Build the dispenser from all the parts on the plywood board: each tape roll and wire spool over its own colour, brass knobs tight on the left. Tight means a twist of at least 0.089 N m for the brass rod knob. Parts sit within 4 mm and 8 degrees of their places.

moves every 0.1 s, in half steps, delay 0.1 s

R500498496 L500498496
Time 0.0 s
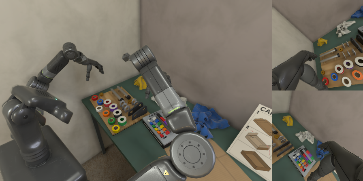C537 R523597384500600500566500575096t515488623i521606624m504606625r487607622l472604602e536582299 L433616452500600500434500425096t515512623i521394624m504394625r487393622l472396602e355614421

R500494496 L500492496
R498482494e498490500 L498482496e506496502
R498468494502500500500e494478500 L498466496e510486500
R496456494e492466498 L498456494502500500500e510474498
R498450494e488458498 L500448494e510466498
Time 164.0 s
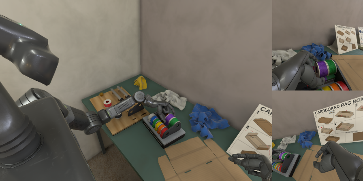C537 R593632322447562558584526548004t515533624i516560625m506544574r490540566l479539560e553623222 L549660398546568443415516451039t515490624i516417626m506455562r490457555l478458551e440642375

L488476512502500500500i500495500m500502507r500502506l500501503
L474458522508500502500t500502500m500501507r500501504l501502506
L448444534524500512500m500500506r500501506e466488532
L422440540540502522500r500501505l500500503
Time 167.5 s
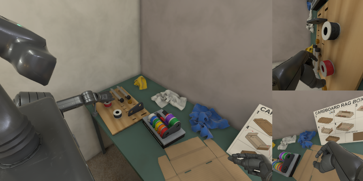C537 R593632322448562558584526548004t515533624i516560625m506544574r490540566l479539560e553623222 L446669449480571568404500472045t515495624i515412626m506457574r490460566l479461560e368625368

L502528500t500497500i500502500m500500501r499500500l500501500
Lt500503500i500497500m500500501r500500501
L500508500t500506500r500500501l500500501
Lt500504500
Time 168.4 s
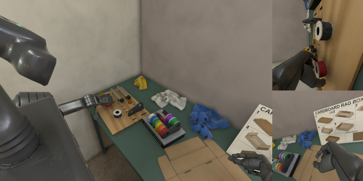C537 R593632322448562558584526548004t515533624i516560625m506544574r490540566l479539560e553623222 L446673449480571568404500472041t515492625i515414626m506457574r490460566l479461560e369627367

Lt500497500i500503500
Lt500497500i500504500
Lt500497500
Lt500497500i500504500
hold
Lt501489499i501512499m500500498r500500498l500500498
Lt501480497i501520497m500500497r500500497l501500497
L502484500t502477496i502522496m500500497r500500497
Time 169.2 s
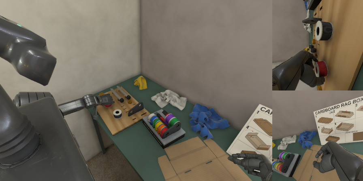C537 R593632322448562558584526548004t515533624i516560625m506544574r490540566l479539560e553623222 L446673449480571568404500472033t515487624i515420626m506457573r490460564l479461558e369627367

L506462500498500498500t501475495i502524495m500500497r500500497l501499497
L520430494488500494500m500500497r500500497
L542402486474498488500m500500497r500500497l500500498
L570390476462498480500m500500497r500500497l500500498
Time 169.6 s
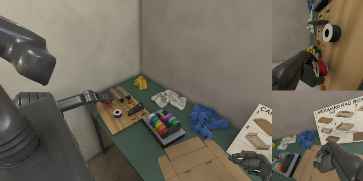C537 R593632322448562558584526548004t515533624i516560625m506544574r490540566l479539560e553623222 L450662447483577562404501471033t515486624i515420626m506457569r490460561l479460555e368621373

L594398466454498476500
L612418458450498474500m500500497r500499497l500499498e560480578
L622444454450498474500e580506566
L630464452450498474500m500500497l500499498e596528552
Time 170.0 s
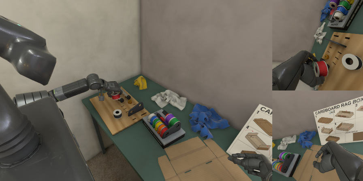C537 R593632322448562558584526548004t515533624i516560625m506544574r490540566l479539560e553623222 L470647439496594534406508468033t515486624i515420626m506457565r490459558l479459552e378616388

L634478450450498474500e608544538
L634484450454498476500m500499498r499499499l500499499
L634492450454496476500
L634496448454496474500
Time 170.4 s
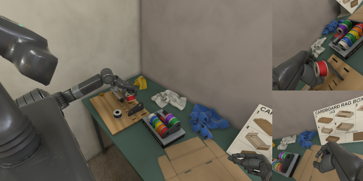C537 R593632322448562558584526548004t515533624i516560625m506544574r490540566l479539560e553623222 L497645428511599501408511463033t515486624i515420626m506456563r490459556l478458551e400625394

L634502448454496474500m500499500r500498499
L632506448452498472500
L632514450450498472500
L622526454448496472500
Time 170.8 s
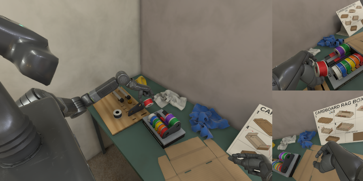C537 R593632322447562558584526548004t515533624i516560625m506544574r490540566l479539560e553623222 L525646417528591470411514457033t514486624i515420626m506455563r490457556l478458551e422632391

L606542458448496472500
L578548468456496476500
L548548478470496482500
L524538488486496490500
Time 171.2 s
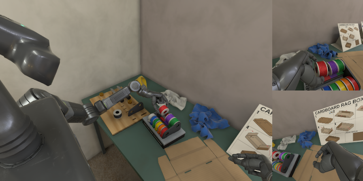C537 R594632322447562558584526548004t515533624i516560625m506544574r490540566l479539560e553623222 L543654409542573445413513452033t514486624i515420626m506455563r490457556l478458551e436638384

L508526494494498494500
L502510498
hold
hold
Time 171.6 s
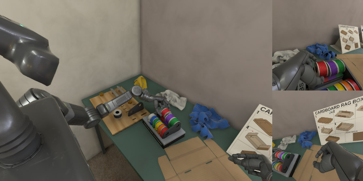C537 R593632322447562558584526548004t515533624i516560625m506544574r490540566l479539560e553623222 L544658408544570444414514451033t514486624i515420626m506455563r490457556l478458551e438639382

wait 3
L494496500
hold
L494498500
hold
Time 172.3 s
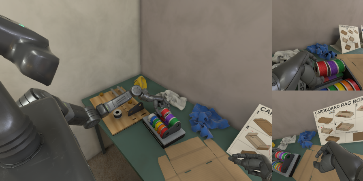C537 R593632322447562558584526548004t515533624i516560625m506544574r490540566l479539560e553623222 L544657408544570444414514451033t514486624i515420626m506455563r490457556l478458551e437639382

hold
Lt503476496
L500496496
L502498490498500500500
L504500486
L502504488
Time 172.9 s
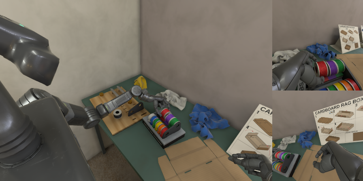C537 R593632322447562558584526548004t515533624i516560625m506544574r490540566l479539560e553623222 L544658407544570443414514451034t514486624i515421626m506455563r490457556l478458551e437639381

L500506494
hold
hold
hold
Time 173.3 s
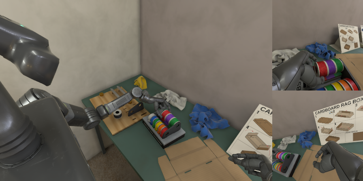C537 R593632322447562558584526548004t515533624i516560625m506544574r490540566l479539560e553623222 L545659406544570443414514450034t515486624i515421626m506455563r490457556l478458551e437640380

L498496500500500498500t502485498i501515498
L498496500502500496500t500497500i500503500
L498498500502498494500t500501500i500499500
Lt500501500i500498500
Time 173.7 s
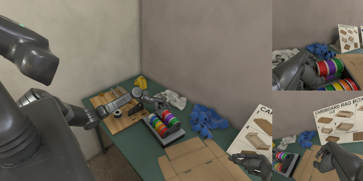C537 R593632322447562558584526548004t515533624i516560625m506544574r490540566l479539560e553623222 L545659406545569444414515451035t514487625i515420626m506455563r490457556l478458551e437640380

L498498500500500498500t500501500i500498500
Lt500502500i500498500
L496496500t500507500i500494500m500501503r500502502l500501502
L496492502t501507500m500500506r500501504l501502503
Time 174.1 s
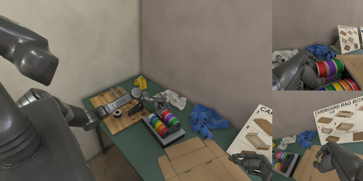C537 R593632322447562558584526548004t515533624i516560625m506544574r490540566l479539560e553623222 L545659406546569444415516450039t514490625i515417626m506455563r490457556l478458551e437640380

L488476510504500502500t501504500m500500506r500502507l501502505
L478460516508498506500m500500506l500501503
L458444518522496516500m500501505r500500504l500500502
L442440514534496526500m500501504r500500502l500500502
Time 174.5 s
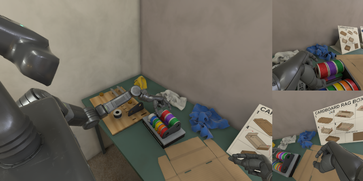C537 R593632322447562558584526548004t515533624i516560625m506544574r490540566l479539560e553623222 L542654408544572447415516450046t515495625i515412626m506456571r490459563l478460556e433638383

L422446512544494532500r500500502e444476536
L406460510550494536500r500500502
L394474510550492538500m500500501r500500502l501500502
L388484512550492540500r500501501
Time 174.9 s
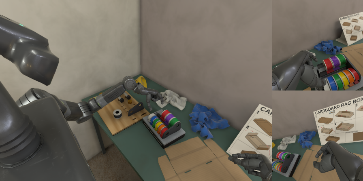C537 R593632322447562558584526548004t515533624i516560625m506544574r490540566l479539560e553623222 L526645412528592474414512451046t515495625i515412626m506456574r490459565l478461558e421634390

L380492514550494540500
L376498514550494540500
L378510514550494538500
L382522512550492540500
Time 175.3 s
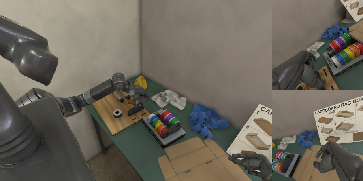C537 R593632322447562558584526548004t515533624i516560625m506544574r490540566l479539560e553623222 L502644416503600508414507449046t515495625i515412626m506456574r490460566l479461559e405627393

L388540512550492540500
L396554510548494540500
L408574510548494538500
L420582508546494536500
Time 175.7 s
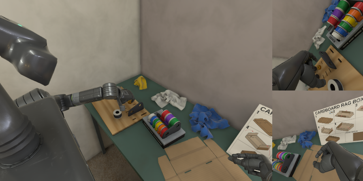C537 R593632322447562558584526548004t515533624i516560625m506544574r490540566l479539560e553623222 L480652419477589540415502447046t515495625i515412626m506456574r490460566l479461559e391623391

L442574506536494528500
L462556504524496520500
L480536502514498512500
L490520500508500506500
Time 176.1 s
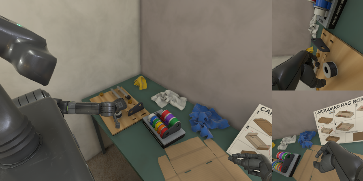C537 R593632322447562558584526548004t515533624i516560625m506544574r490540566l479539560e553623222 L468665421462573557417500444046t515495625i515412626m506456574r490460566l479461559e388626387

hold
hold
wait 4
L502500500
hold
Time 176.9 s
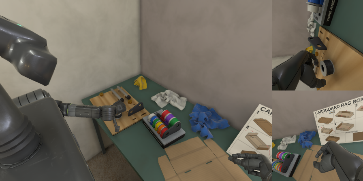C537 R593632322447562558584526548004t515533624i516560625m506544574r490540566l479539560e553623222 L468667421461571559417500444046t515495625i515412626m506456574r490460566l479461559e388626387

hold
hold
L498510502t500499500i500501500
L498522502t500495500i501505500m500500499
L498530500t500499500i500501500m499500500
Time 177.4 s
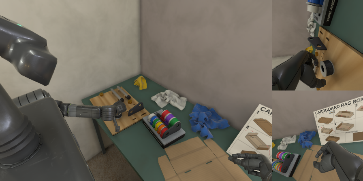C537 R593632322447562558584526548004t515533624i516560625m506544574r490540566l479539560e553623222 L468668421461571559417500444045t515495625i515413626m506456574r490460566l479461559e388627386

L498528500t500494500i500506500m500500499
L498518498t500501500i500498500m500500501
hold
Lt500503500i500496500
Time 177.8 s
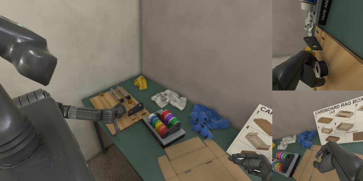C537 R593632322447562558584526548004t515533624i516560625m506544574r490540566l479539560e553623222 L468673421461571559417500444040t515491625i515416626m506456574r490460566l479461559e388628385

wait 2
Lt500496500i500504500
hold
Li500504500
Lt500497500i500504500
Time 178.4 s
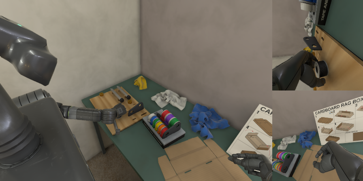C537 R593632322447562558584526548004t515533624i516560625m506544574r490540566l479539560e553623222 L468673421461571559417500444038t515490625i515417626m506456575r490460566l479461559e388628385

Lt500497500i500504500
Lt500497500i500504500
Lt500501500i500501500
Lt501492499i501509499m500500498r500500499
Lt501483498i502517498m500500497r500500497l500500497
Lt501477496i502523496m500500497
L502486500498500500500m500500497r500500497
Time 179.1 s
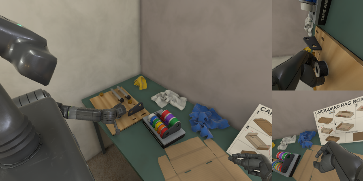C537 R593632322447562558584526548004t515533624i516560625m506544574r490540566l479539560e553623222 L468673421461571559417500444034t515487624i515421626m506456572r490460563l479460557e388628385

L504464500496500498500t501475496i502524495m500500497r500500497l501499498
L516428502488500490500t501476496m500500497l501499498
L532396502476502482500m500500497r500500497l501499498
L554384502462504472500m500500497r500500497l500500498e520466542
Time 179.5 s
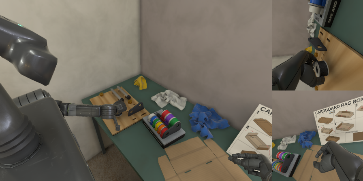C537 R593632322447562558584526548004t515533624i516560625m506544574r490540566l479539560e553623222 L471662421465578553417500444033t515487624i515421625m506456568r490460560l479459554e389625388

L574394500454506466500
L590420500448506462500m500500497r500499498l500500498
L604446498446508462500
L612468498446508462500
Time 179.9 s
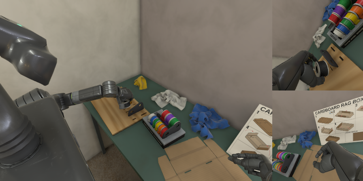C537 R593632322448562558584526548004t515533624i516560625m506544574r490540566l479539560e553623222 L488646420488596524415502448033t515487624i515421625m506456565r490460558l479459552e399624394

L616482498448508460500m500499498r500499499l500499499
L618492498448506460500
L618500496448506460500
L614508498448506460500r499499499
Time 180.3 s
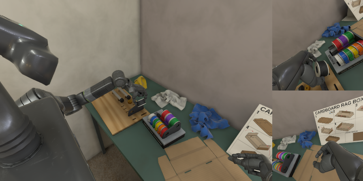C537 R593632322447562558584526548004t515533624i516560625m506544574r490540566l479539560e553623222 L513644419514598489414506450034t515487624i515421625m506455563r490459557l478459551e415629394

L608518498448506460500
L596530498448506460500
L580544498450506462500
L558552496458504468500
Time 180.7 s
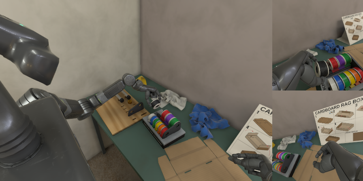C537 R593632322447562558584526548004t515533624i516560625m506544574r490540566l479539560e553623222 L533649417536582455413512451034t515487624i515421625m506455563r490458556l478458551e430634389

L536554494472502480500
L518544492486502490500
L508526494494500494500
L502510498
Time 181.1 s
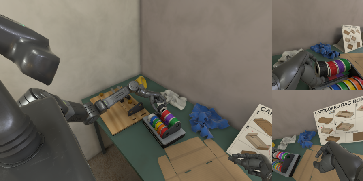C537 R593632322447562558584526548004t515533624i516560625m506544574r490540566l479539560e553623222 L539657416543571444414514451034t515487624i515421625m506455563r490458556l478458551e436636385

hold
hold
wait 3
L496498498
hold
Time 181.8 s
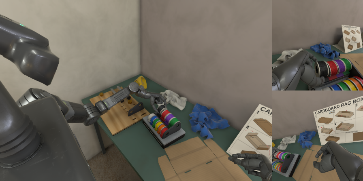C537 R593632322447562558584526548004t515533624i516560625m506544574r490540566l479539560e553623222 L539658416544570444414514450034t515487624i515421625m506455563r490458556l478458551e436637385

hold
hold
L502500494496502498500
L504504488494502496500
L504506488494500496500
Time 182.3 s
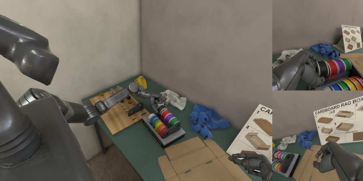C537 R593632322447562558584526548004t515533624i516560625m506544574r490540566l479539560e553623222 L540658415544569443414514451034t514487624i515421625m506455563r490458556l478458551e437637384

L500506494
L498502498
hold
hold
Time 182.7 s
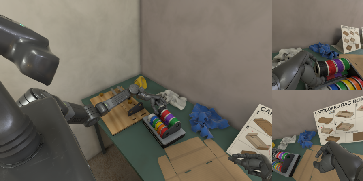C537 R593632322447562558584526548004t515533624i516560625m506544574r490540566l479539560e553623222 L540659414545568441414514450034t514487624i515421625m506455563r490458556l478458551e437638383

hold
Lt501488499i501512499
L498498500502500496500t499500500i500501500
Lt500501500i500499500
L498498498502500496500t500501500i500499500
Lt501501500i500498500
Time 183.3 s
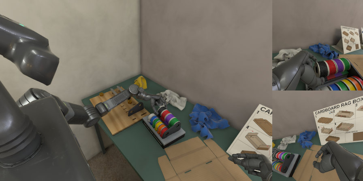C537 R593632322447562558584526548004t515533624i516560625m506544574r490540566l479539560e553623222 L540659414546567442415516450037t514489624i515419625m506455563r490458556l478458551e437638383

L498496500t501502500i500497500
Lt501507500i500493500m500501504r500500503l500501501
L496494504t501506500m500502507r500501504l500502505
L490480510t500504500m500502507r501503505l500501504
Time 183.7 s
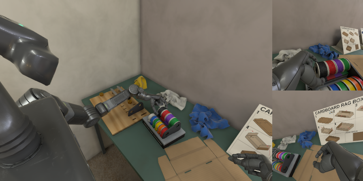C537 R593632322447562558584526548004t515533624i516560625m506544574r490540566l479539560e553623222 L540659414546567442415517450043t514493625i514414626m506456565r490458558l478459552e437638383

L480460518m500500506r500501506l500501503
L456446526m500499504l501500502
L436440528t500499500m500499503r500499503
L434448524r500500502l500500502
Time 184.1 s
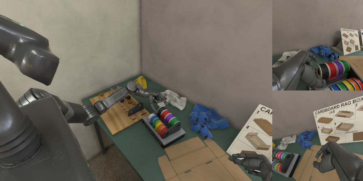C537 R594632322447562558584526548004t515533624i516560625m506544574r490540566l479539560e553623222 L535652418546567443415517450047t514495624i515412626m506457573r490460564l478460556e431636386

L448460516m500500501l500500502
L470476508
hold
Ll501500501
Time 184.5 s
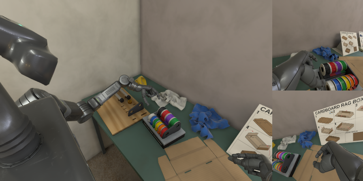C537 R593632322447562558584526548004t515533624i516560625m506544574r490540566l479539560e553623222 L526645421547567442415517450046t515495624i515412626m506456574r490460566l478460558e426635388

hold
hold
Lt500501500i501499500m500500501
Lt500504501i503495501m499499512
Lt500510500i505489500m499491532
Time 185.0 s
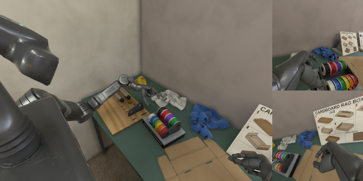C537 R593632322447562558584526548004t515533624i516560625m506544574r490540566l479539560e553623222 L526645421546567442415516450047t515495625i515411626m506457575r490460566l479460559e426635388

Lt501514499i506489500m499463547
Lt501513498i506489498m501441537
Li504493498m501454517
Lt500503499m501471502
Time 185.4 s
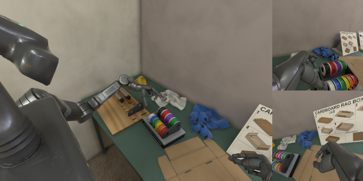C537 R593632322447562558584526548004t515533624i516560625m506544574r490540566l479539560e553623222 L526645421546567442415516450091t515511624i522397625m506412626r490460566l479460559e426635388

Lm500489500
Lm500494500
hold
hold
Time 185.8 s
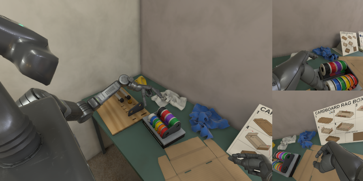C537 R593632322447562558584526548004t515533624i516560625m506544574r490540566l479539560e553623222 L526645421546567442415516450096t515512623i523398626m506394625r490460566l479460559e426635388

hold
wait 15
L492494500506510500500t500490502i501503500m500505500
L488492502512520500500t500484502i501509500m500511500
L480486504522532500500t500485501m500512500
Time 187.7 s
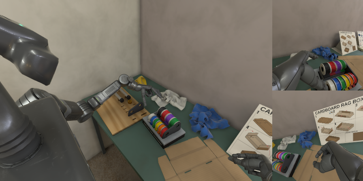C537 R593632322447562558584526548004t515533624i516560625m506544574r490540566l479539560e553623222 L525645421543569442412518456088t515504625i524403627m506399625r490460566l479460559e427634389

L476486506528540498500t500490500i500505499m500512500
L468484506530546498500t500491500i500506499m500512500
L464486506532548500500t500488500i500510500m500512500
L462486506534550500500t500489500i500510500m500512500
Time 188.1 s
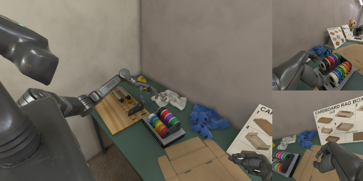C537 R593632322447562558584526548004t515533624i516560625m506544574r490540566l479539560e553623222 L519643423527580447404524488061t515490625i524413626m506415626r490460566l479460559e429627395

L460488508534550498500t500491500i500510500m500512500
L458494508534552498500t500492500i500511500m500512500
L456498506534552500500t500491500i500512500m500512500
L454506506534550500500t500490500i500513500m500506500
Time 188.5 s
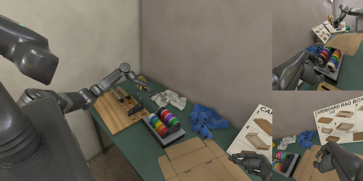C537 R593632322447562558584526548004t515533624i516560625m506544574r490540566l479539560e553623222 L511642425511591461407523527035t515478625i524427626m506430626r490460566l479460559e431620400

L456516506534550500500t500496500i500507500m500506500
L458530506534550500500t500495499i500505499
L460540504534552500500t500495499i500504499m500504499
L464550502532548500500t500498500i500502500m500501500
